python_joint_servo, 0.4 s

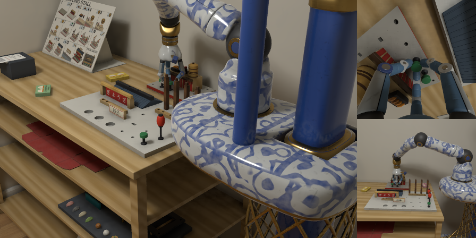R joints -4 67 -46 79 52 57 -82, 570 -216 54, -1 0 -100, 88 48 -1, 19, tips 0 -18 146, 15 8 147, -15 9 147. Torso joints 591. Base. Camera -579 870 647, 64 -63 -43, -70 -72 1
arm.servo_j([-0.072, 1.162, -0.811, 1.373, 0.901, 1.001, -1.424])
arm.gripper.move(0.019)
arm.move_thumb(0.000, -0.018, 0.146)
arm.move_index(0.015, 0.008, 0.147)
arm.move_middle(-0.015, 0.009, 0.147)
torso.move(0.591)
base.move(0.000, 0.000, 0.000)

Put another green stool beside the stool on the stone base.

arm.servo_j([-0.070, 1.165, -0.807, 1.372, 0.903, 0.996, -1.425])
arm.move_thumb(0.000, -0.019, 0.147)
arm.move_index(0.016, 0.009, 0.147)
arm.move_middle(-0.016, 0.009, 0.147)
